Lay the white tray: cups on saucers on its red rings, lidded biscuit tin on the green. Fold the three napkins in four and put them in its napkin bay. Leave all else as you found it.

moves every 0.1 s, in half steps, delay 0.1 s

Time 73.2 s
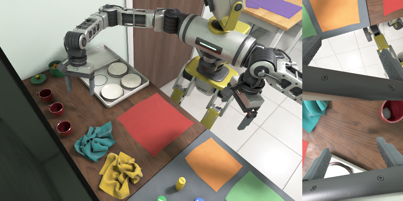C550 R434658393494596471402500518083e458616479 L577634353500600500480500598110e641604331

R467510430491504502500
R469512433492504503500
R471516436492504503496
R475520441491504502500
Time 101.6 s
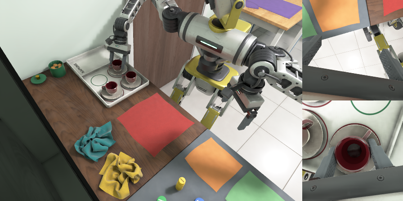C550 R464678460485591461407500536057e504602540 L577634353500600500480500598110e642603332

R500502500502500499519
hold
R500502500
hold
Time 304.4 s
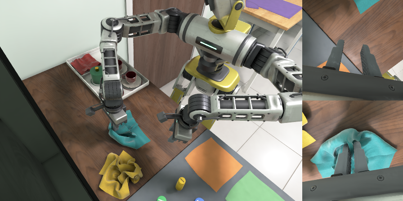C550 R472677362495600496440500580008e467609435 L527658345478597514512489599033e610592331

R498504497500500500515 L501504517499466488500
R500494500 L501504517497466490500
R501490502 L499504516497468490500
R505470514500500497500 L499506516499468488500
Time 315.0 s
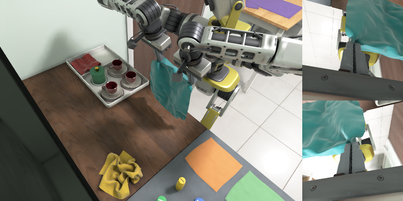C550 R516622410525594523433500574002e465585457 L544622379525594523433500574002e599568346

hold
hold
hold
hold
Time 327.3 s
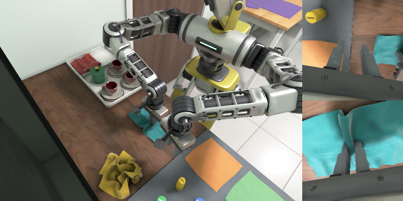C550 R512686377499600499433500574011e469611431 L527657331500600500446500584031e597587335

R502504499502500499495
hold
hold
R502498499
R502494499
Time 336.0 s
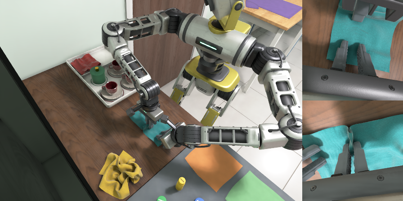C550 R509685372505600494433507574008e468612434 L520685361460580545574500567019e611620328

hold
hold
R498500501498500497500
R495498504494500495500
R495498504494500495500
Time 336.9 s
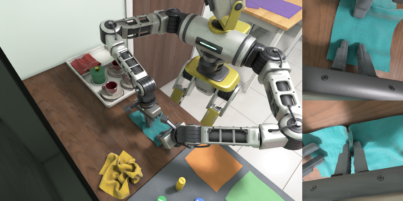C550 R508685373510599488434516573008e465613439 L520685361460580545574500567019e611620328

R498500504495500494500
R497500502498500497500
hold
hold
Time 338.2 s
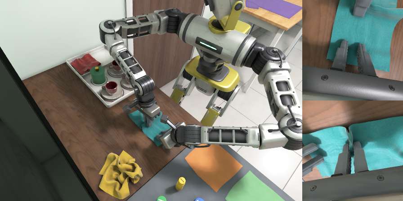C550 R507685374510599488434516573008e464614440 L520685361460580545574500567019e610620328

hold
R503500500500500500505
R504500502500500500511
hold
R504500502
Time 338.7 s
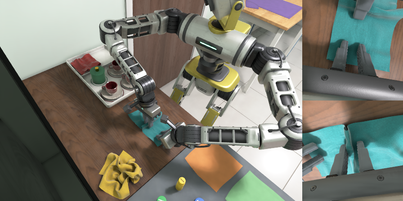C550 R508685374510599488434516573019e464614440 L520685361460580545574500567019e610620328

R509500506
R513500510
R515500513
R517500512e500492500
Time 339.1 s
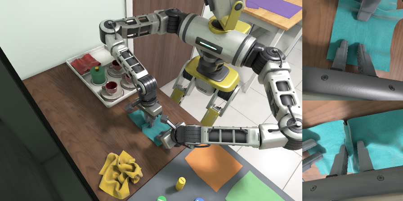C550 R510685375510599488434516573019e464614440 L520685361460580545574500567019e611620328

R516500511
R516502511502500499492
R509502508
R501500504500500500497
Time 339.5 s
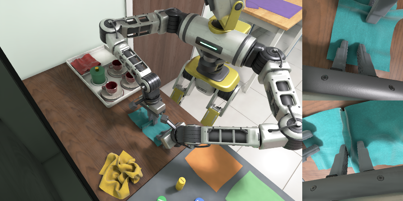C550 R513685378510599488434516573011e464613440 L520685361460580545574500567019e610620328

R497500502
R497500502500500500495
hold
R497502502
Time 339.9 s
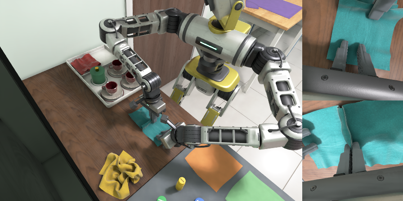C550 R513685379510599488434516573002e464613440 L520685361460580545574500567019e610620328

hold
hold
hold
R500500500 L507490492
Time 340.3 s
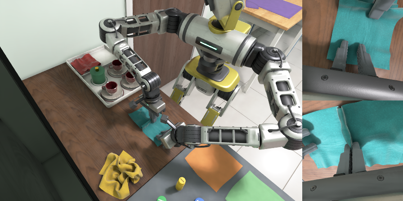C550 R513685379510599488434516573002e464613441 L520685361459580545574500567019e610620328

R500498500 L513476485
R502490499502500503500 L514470479500506500500
R502482499506500505500 L515474473499510498500
R500478497508500507500 L517476469499510498500
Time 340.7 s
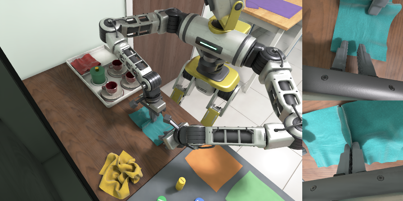C550 R513683379509599490434514574002e464612440 L522680357461580546576500565019e613619327

R502478499508500507500 L517476469497512500500
R502480499508500507500 L517478469497512500500
R500480500508500507500 L517478469499512498500
R500478500508500507500 L517478469499512498500e504484499
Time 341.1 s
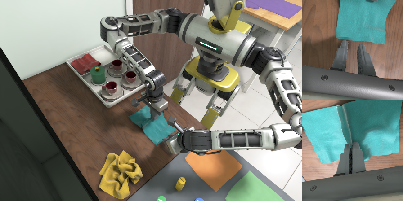C550 R513679379504600495433506574002e466609437 L526675350466581547581500558019e616618327

R500480500508500507500 L515478473499510498500
R502488499 L508486484499506498500
hold
hold
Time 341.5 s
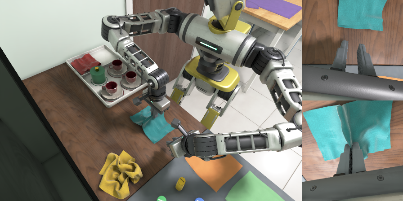C550 R513675379500600499433500574002e468606434 L529671346469582549585500553019e616615327

hold
R498482501500502500500 L500488500
R498464501500506500500 L499474498501500502500
R498456501500508500500 L499468498
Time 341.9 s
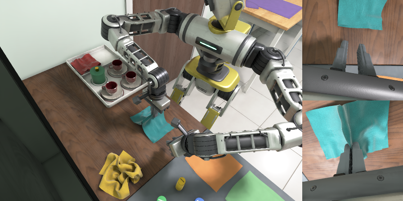C550 R513673379500600499434501575002e468605434 L528670346469582549585500553019e616615327

R500456503501508502500e502472506 L499468498503500500500
R497456502501508502500e504470505 L499468498503500500500
R498458501502506499500 L499468498504500502500
R498458501502506499500 L499468498
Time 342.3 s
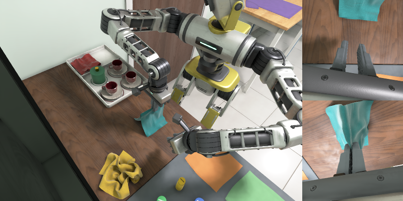C550 R513663379500600500439500579002e468599435 L528663346469581550585500553019e617613327

R497458502500508500500 L498468497501500502500
R498456501500508500500 L496468498501500502500
R500460503500506500500 L497472500503500500500
R501476502500504500500 L500482500
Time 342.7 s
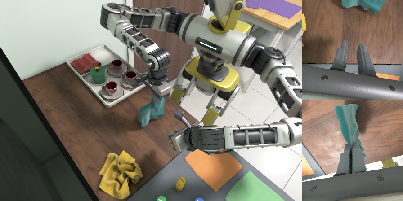C550 R512653380500600500443500582002e469595437 L528656345468579552585500553019e617611327

R500492500 L500494500501500502500
hold
hold
hold
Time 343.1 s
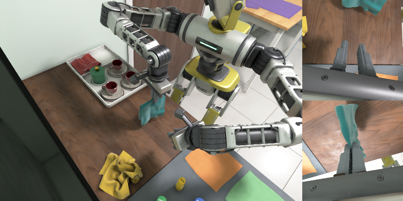C550 R512651380500600500444500583002e469594438 L528654345467579552585500553019e617610327

hold
hold
hold
hold
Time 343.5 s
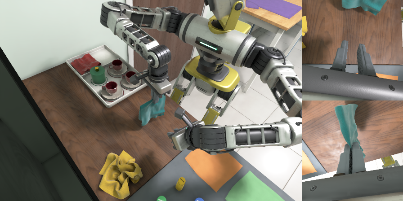C550 R512651380500600500444500583002e469594438 L528654345467579552585500553019e617610327

hold
hold
hold
hold
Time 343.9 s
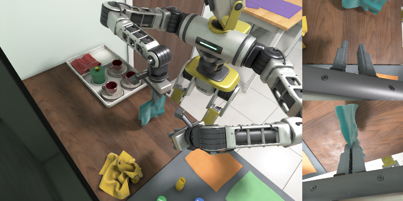C550 R512652380500600500444500583002e469594438 L528654345467579552585500553019e617610327

hold
R500498500 L500498500
R500490500e501486502 L500490500e500482500
R500476500e501470502 L500476500e500468500
R500462500e500460500 L500460500e500460500
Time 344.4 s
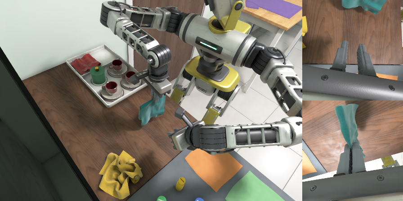C550 R512651380500600500444500583002e469593438 L528653345467579552585500553019e617609327

R500450500e500454500 L500450500e500456500
R500446500e501452502 L500446500e500452500
R500454500e501458502 L500454500e500456500
R500464500e500464500 L500464500e500464500
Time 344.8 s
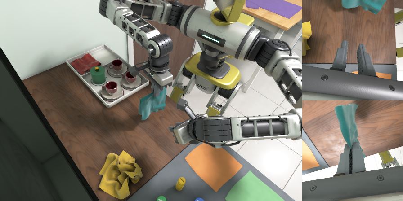C550 R512640380500600500444500583002e469583438 L528643345467579552585500553019e617599327

R500464500e500464500 L500464500e500464500
R500466500e500464500 L500466500e500464500
R500464500e500464500 L500466500e500464500
R500466500e500464500 L500466500e500466500
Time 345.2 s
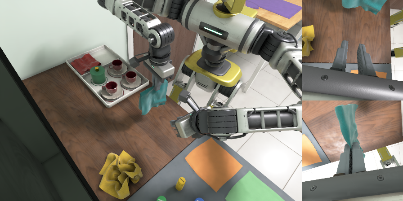C550 R512632380500600500444500583002e469575438 L528635345467579552585500553019e617591327

R500472500e499468498 L500472500e500468500
Re499478498 L500486500e500478500
L500498500
hold
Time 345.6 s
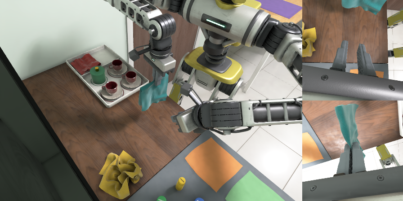C550 R512626380500600500444500583002e469568438 L528629345467579552585500553019e617584327

hold
hold
hold
R490498513501504502500
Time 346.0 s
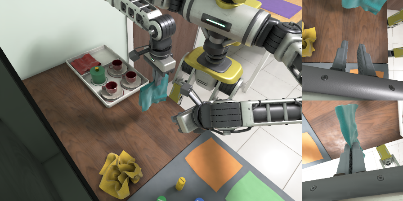C550 R512627380500600500444500583002e469568438 L528629345467579552585500553019e617584327

R478498524503508500500
R473500531502510499500
R472500532504512499500
R468500534504514499500
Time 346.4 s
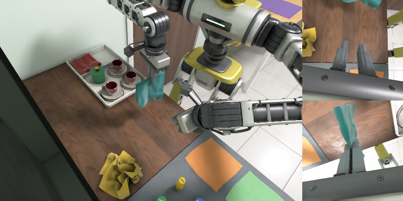C550 R508627385500600501449499586002e466569442 L528629345467579552585500553019e617584327

R468500537504514499500
R466500541504514499500
R463500544506514501500
R461500545506516501500
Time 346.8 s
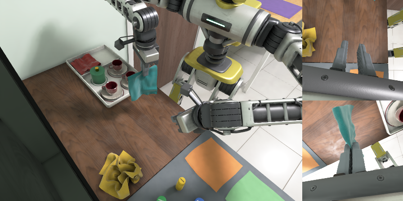C550 R500627393501600504458497591002e463570452 L528629345467579552585500553019e617584327

R461500548504516499500
R459500552504518499500e491502560
R459500554506518501500
R459500554506518501500
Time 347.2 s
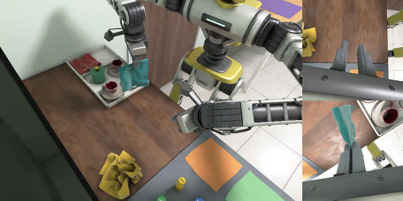C550 R491627404502600507470494595002e460571464 L528629345467579552585500553019e617584327

R459502554506518501500
R457502558506520501500
R456502561506520498500
R456502561506520498500
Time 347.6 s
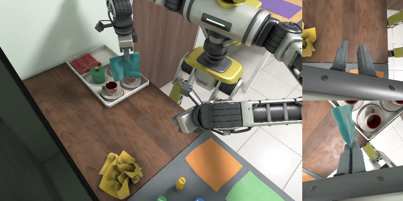C550 R482627417503599511484490598002e459574478 L528629345467579552585500553019e617584327

R456502561506520501500
R457504563506520501500
R460504566507520500500
R458504567507522500500
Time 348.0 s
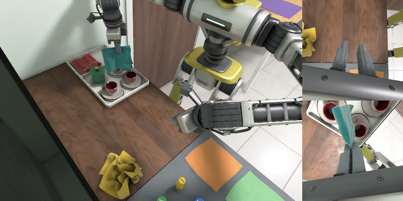C550 R472628430506599514499486599002e461579493 L528629345467579552585500553019e617584327

R458506567507522500500
R461506568507520500500
R464508568506520501500
R465508570506522501500
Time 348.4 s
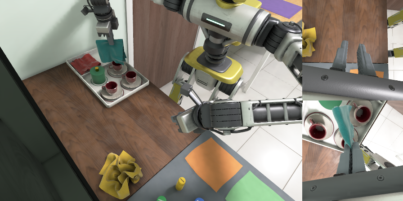C550 R463629445509598517515482597002e465584505 L528629345467579552585500553019e617584327

R468510570507522500500
R469510569507520500500
R471512567506520501500
R475514569504520499500
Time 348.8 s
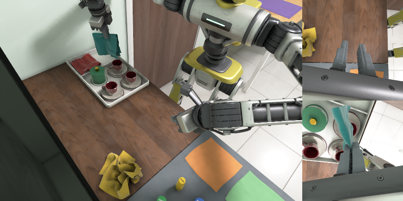C550 R456631460512597520530477593002e472589516 L528629345467579552585500553019e617584327

R478516570504520499500e533524533
R481516567507520500500e530528530
R487518565507518500500e530518530
R491520564506518501500e533508530
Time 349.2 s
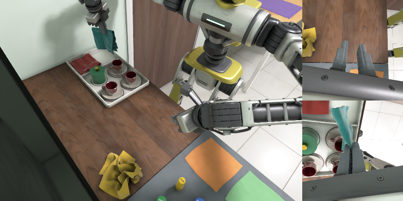C550 R451635475516596521544474586002e479594524 L528629345467579552585500553019e617584327

R495522562506518501500e534498532
R499524558504518499500e535492529
R505526556504516499500e536490528
R512528551504516499500e536486528
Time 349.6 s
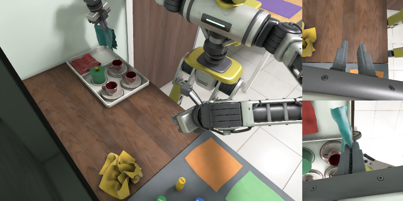C550 R451640489520596522555471578002e486594530 L528629345467579552585500553019e617584327

R515528546506516501500e534484524
R517526542504514499500e531484521
R521526537503512500500e527480519
R522526531503512500500e529476515
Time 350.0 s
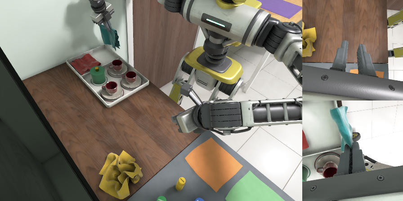C550 R454646499523595523563468571002e493591536 L528629345467579552585500553019e617584327

R523526527504512499500e521482511
R523524523504512499500
R521520517503510500500
R513512510500506500500
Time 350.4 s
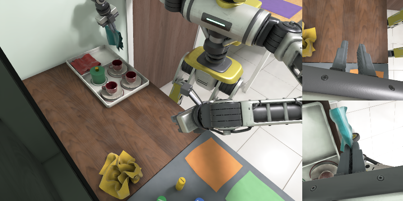C550 R459652505524594523569466564002e498587538 L528629345467579552585500553019e617584327

hold
R500500500
hold
hold
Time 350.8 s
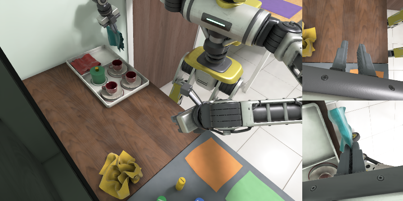C550 R460653506525594523570466563002e500587539 L528629345467579552585500553019e617584327

hold
hold
hold
hold
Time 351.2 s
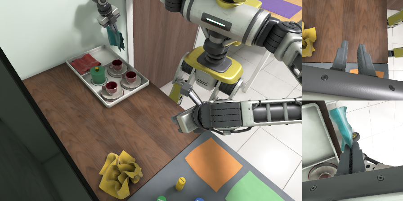C550 R460653506525594523570466563002e500587539 L528629345467579552585500553019e617584327

hold
hold
hold
hold
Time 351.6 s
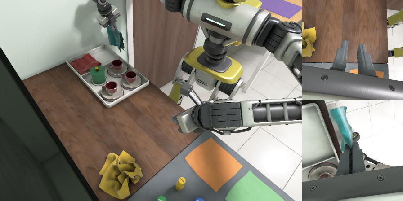C550 R460653506525594523570466563002e500587539 L528629345467579552585500553019e617584327

hold
hold
hold
hold
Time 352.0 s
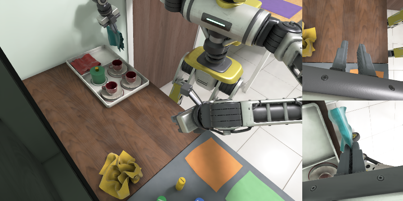C550 R460653506525594523570466563002e500587539 L528629345467579552585500553019e617584327

R500502500
R499516498503500498500
R496528495506500495500
R492532493505500494500
R488528491504500495500
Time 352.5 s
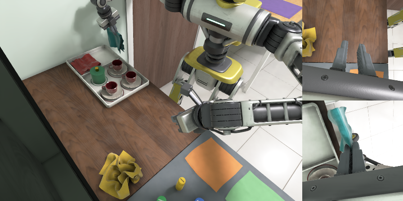C550 R460656505527593525569464562002e497587538 L528629345467579552585500553019e617584327

R486522488504500495500
R482516483506500495500
R477514480506500495500
R475514477505500494500
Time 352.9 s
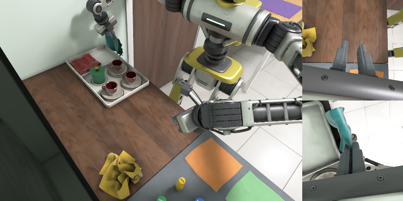C550 R456661502531591528567458561002e490588533 L528629345467579552585500553019e617584327

R476514478504502495500
R477512480505500496500
R477512480505500496500
R476514478505500496500
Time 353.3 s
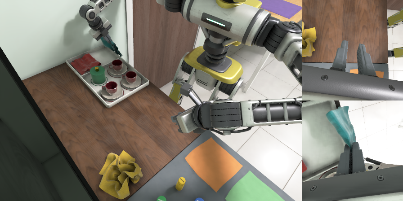C550 R451664498534589531566454559002e481589527 L528629345467579552585500553019e617584327

R476514478504500495500
R477514480504500495500
R478514481503500498500
R478516481503500498500
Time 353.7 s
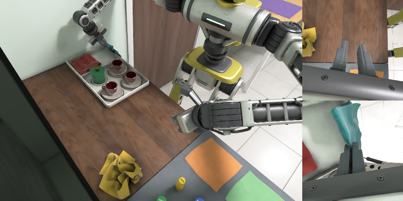C550 R446667493538586534564449558002e474590519 L528629345467579552585500553019e617584327

R478516481503500498500
R478518481503500498500
R478518481503500498500
R478520481502500496500
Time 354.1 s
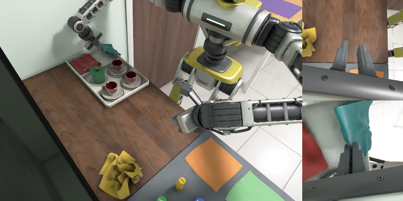C550 R441671489539584536563446556002e469592511 L528629345467579552585500553019e617584327

R481520482
R479520483502500499500
R479518483
R482518483502500499500
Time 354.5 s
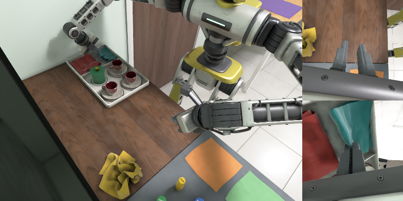C550 R437675485541583537562444556002e464595503 L528629345467579552585500553019e617584327

R490512490
R495504496
hold
hold
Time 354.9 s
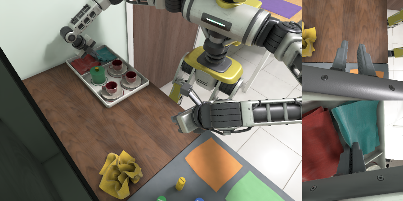C550 R434677482542583538561444555002e463597498 L528629345467579552585500553019e617584327

R496506495502500499500
R490510490
R489514489
R488512491
